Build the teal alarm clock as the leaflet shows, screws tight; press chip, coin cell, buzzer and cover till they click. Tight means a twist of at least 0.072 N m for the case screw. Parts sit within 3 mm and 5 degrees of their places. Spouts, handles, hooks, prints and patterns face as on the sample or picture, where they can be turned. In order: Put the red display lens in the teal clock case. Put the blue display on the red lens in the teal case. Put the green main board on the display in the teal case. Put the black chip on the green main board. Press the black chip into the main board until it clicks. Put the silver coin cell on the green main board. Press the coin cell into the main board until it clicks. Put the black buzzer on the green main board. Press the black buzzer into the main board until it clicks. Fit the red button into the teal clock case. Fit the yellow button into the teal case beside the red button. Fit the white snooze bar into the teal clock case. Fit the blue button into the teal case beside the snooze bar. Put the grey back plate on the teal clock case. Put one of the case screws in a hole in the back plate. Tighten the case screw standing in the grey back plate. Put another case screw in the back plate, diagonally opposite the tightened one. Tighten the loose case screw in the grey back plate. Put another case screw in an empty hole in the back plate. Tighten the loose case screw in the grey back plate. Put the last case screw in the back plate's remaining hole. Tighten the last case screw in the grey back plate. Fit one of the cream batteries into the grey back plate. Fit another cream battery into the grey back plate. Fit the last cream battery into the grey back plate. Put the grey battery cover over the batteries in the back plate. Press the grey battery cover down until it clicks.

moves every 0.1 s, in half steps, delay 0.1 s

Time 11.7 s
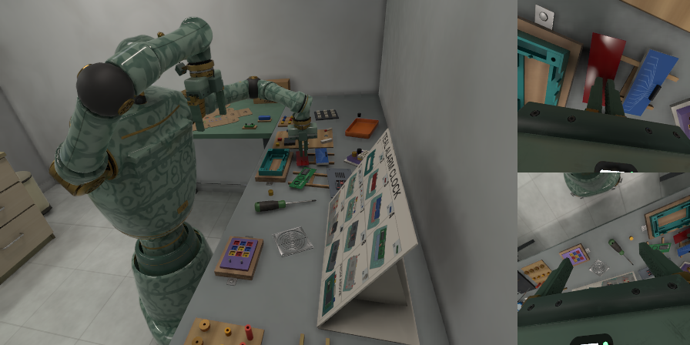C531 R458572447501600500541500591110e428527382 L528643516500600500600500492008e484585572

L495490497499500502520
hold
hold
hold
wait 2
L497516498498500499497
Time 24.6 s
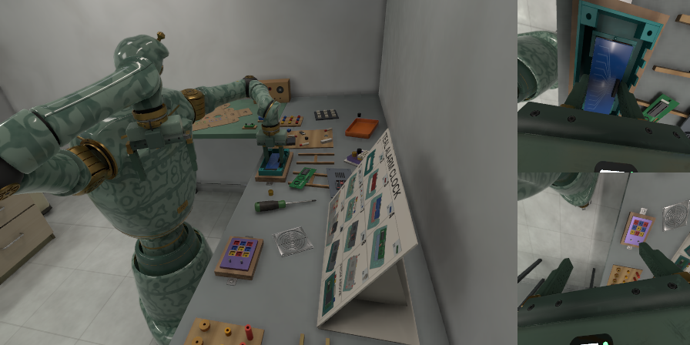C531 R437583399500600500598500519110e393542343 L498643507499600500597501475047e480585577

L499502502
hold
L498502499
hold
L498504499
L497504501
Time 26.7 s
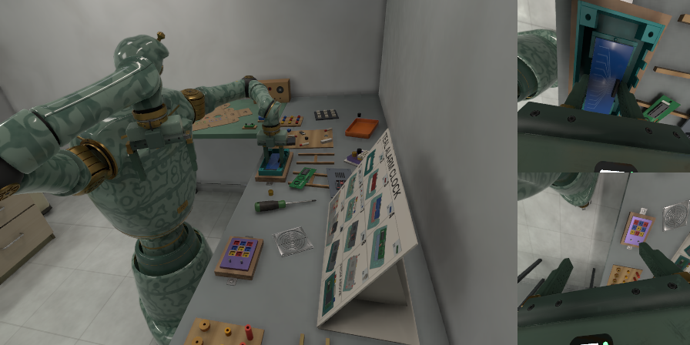C531 R437583399500600500598500519110e393542343 L498643507498600498597501475047e479585577

L497500498
L496500502
L499500502
L500502500
hold
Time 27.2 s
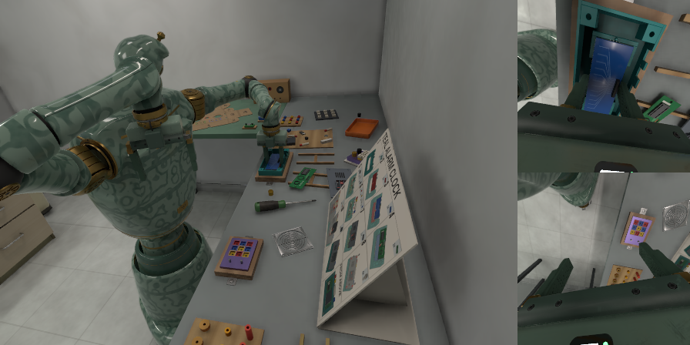C531 R437583399500600500598500519110e393542343 L498644507498600498597501475047e479585577

hold
hold
L500502500
L500506500
L499508502
L499506502500500500510
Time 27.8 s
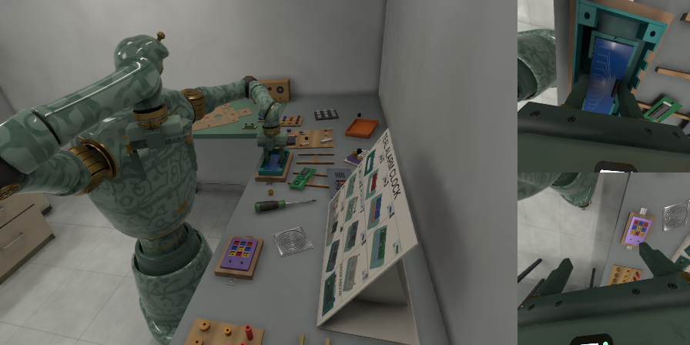C531 R437583399500600500598500519110e393542343 L498644507498600498597501475047e479585577

L498502499500500500506
L498500499
hold
hold
hold
L500484500
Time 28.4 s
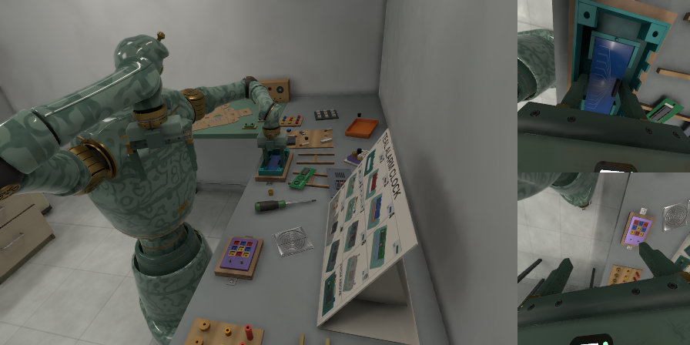C531 R437583399500600500598500519110e393542343 L498646507498600498597501475053e479585577

L501464498
L510442492500504500500
L525430480500508500500e523476479
L549444460500512500500e543480456
L572468444501516498480
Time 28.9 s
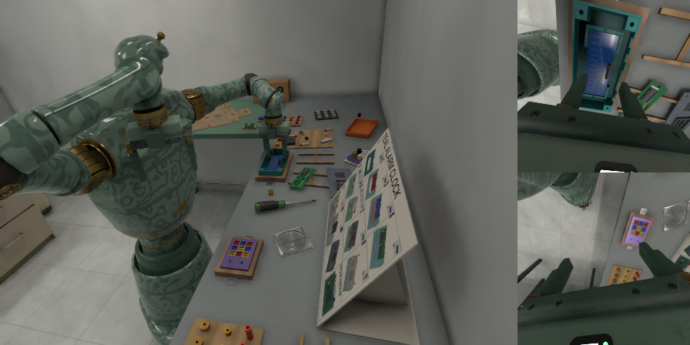C531 R437583399500600500598500519110e393542343 L502633504498600498596501471053e482582575

L582490436503518499500
L582502436501518498500
L567514448501516498500
L548522462500516496500
L529524478500516496500
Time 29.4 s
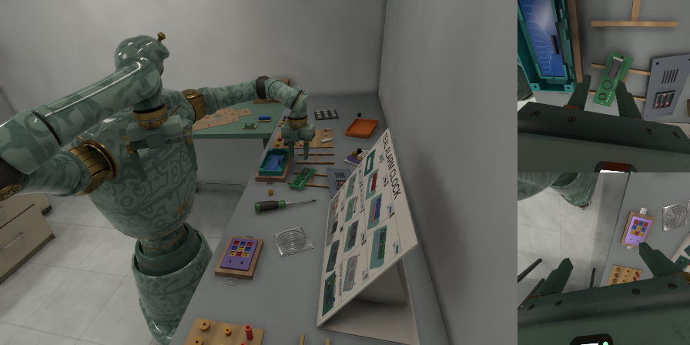C531 R437583399500600500598500519110e393542343 L522632488498600500590502456033e495582556

L513520491499516497500
L504512498
hold
hold
L498518503500502500500
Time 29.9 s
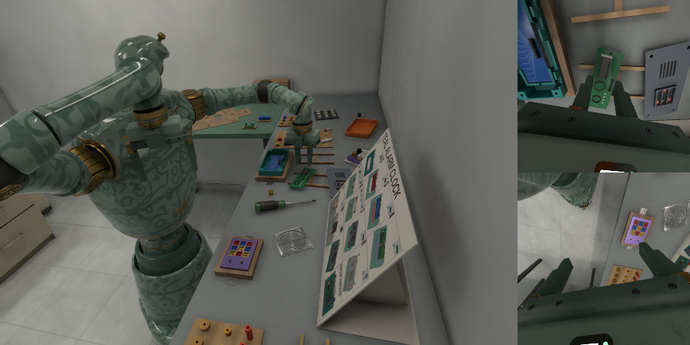C531 R437583399500600500598500519110e393542343 L525635486500600500586500448033e497585552

L498536503
L498540503
L497536501
L498528499
L498520499
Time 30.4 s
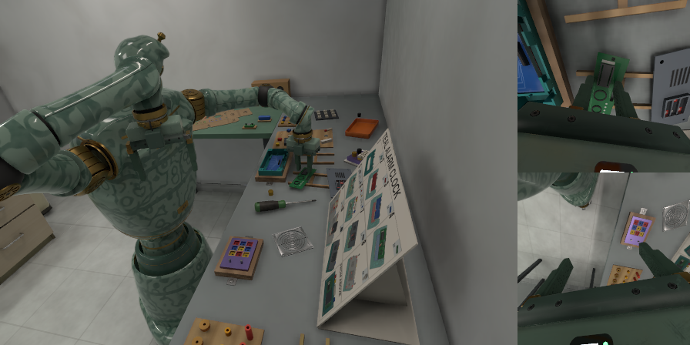C531 R437583399500600500598500519110e393542343 L525644487499600500585501448033e497589553

hold
L499502502
hold
hold
L500498500500500500480
hold
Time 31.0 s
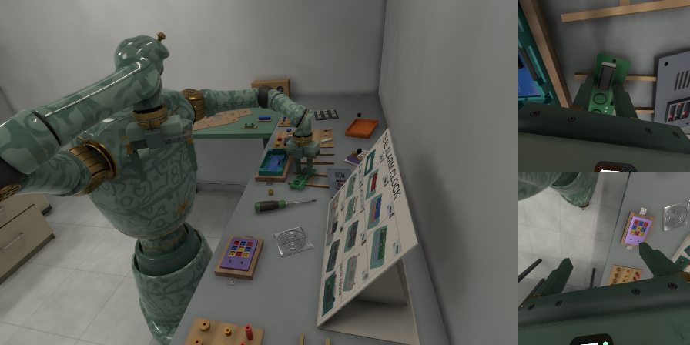C531 R437583399500600500598500519110e393542343 L525646487499600500585500448033e496591553

hold
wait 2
L497498501498500499490
L497496501
L500486500
L499472502500498500500
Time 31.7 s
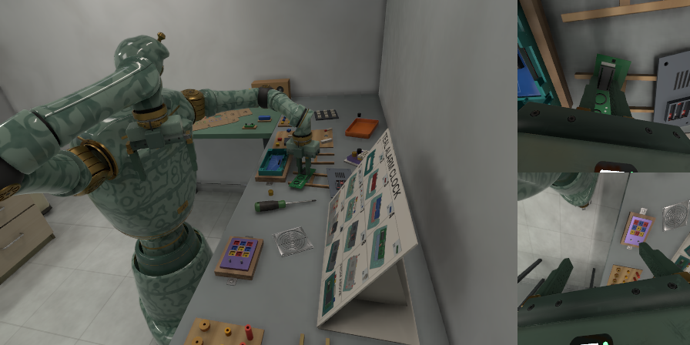C531 R437583399500600500598500519110e393542343 L525646487500600499585500448021e496591553

L488458511502492501500
L477448525500488500500
L459456545500486500500
L442472560502486501500
L435486568502486501500
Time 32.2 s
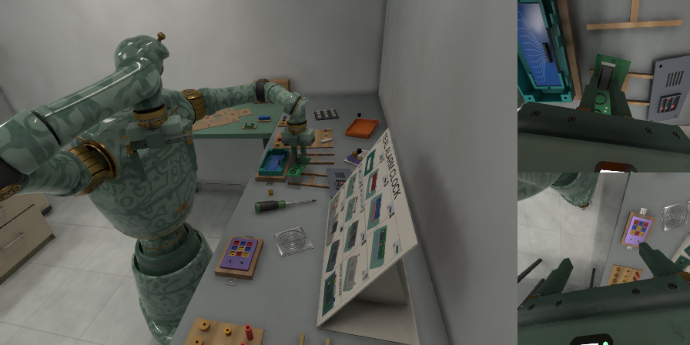C531 R437583399500600500598500519110e393542343 L520636492500600499589499454021e494585560

L434496569502486501500
L435504568502486501500
L437512564499486502500
L454518549499486502500
L469522533502486501500
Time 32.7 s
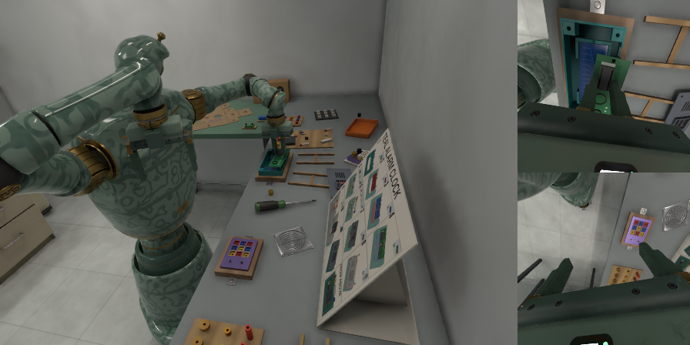C531 R437583399500600501598500519110e393542343 L503635510501600500594499467021e478582578

L483522515502490501500
L494518506500494500500
L499508502500496500500
hold
hold
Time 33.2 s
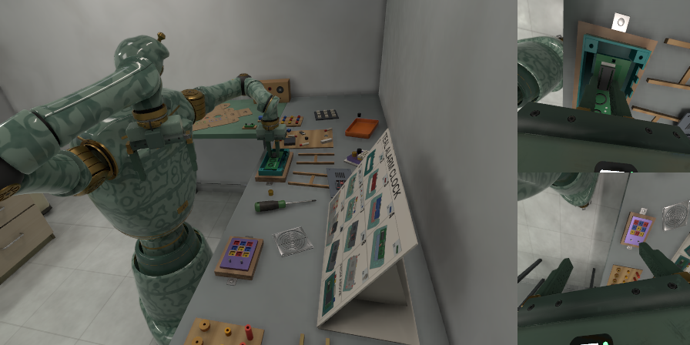C531 R437583399500600500598500519110e393542343 L498640514500600500597500475021e474583582

L498502499
L498504499
L498504499499500502500
L498504499
L500504500
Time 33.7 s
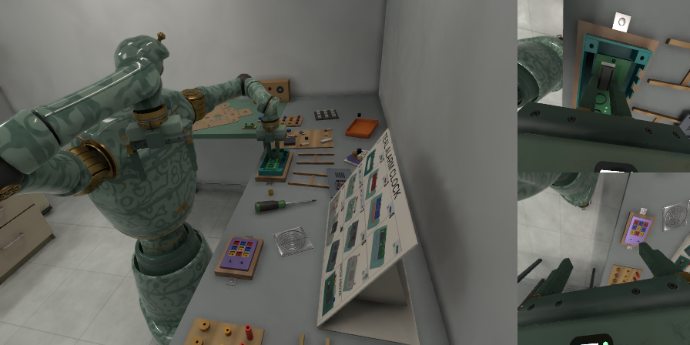C531 R437583399500600500598500519110e393542343 L498641514500600500597500475021e474583582

L500506500
L500508500
L499514502502502501500
L499516502
L497518501
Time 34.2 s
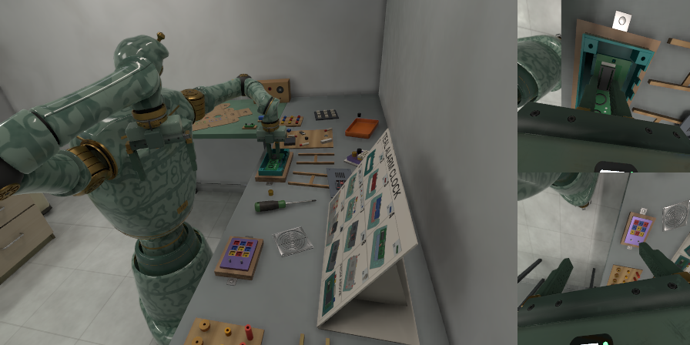C531 R437583399500600500598500519110e393542343 L499642514500600499597500475021e474583582

L497520501
L497522501
L497518501
L497512501
L497506501
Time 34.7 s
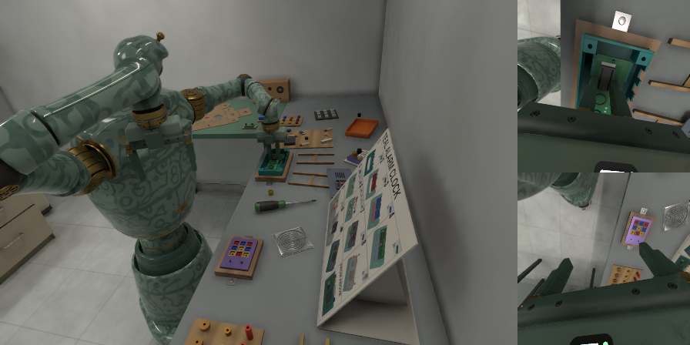C531 R436583399500600500598500519110e393542343 L499643514500600500597500475021e474584582

L497502501
L497500501
hold
hold
L499500502500500500510
L499500502500500500506
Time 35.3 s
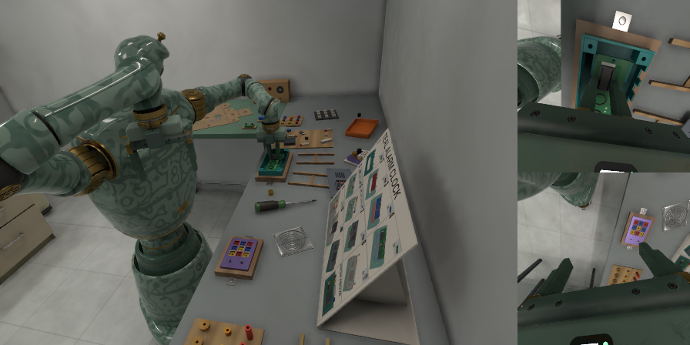C531 R437583399500600500598500519110e393542343 L498643514500600500597501475021e474584582

L500500500
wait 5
L500502500
hold
hold
L500486500
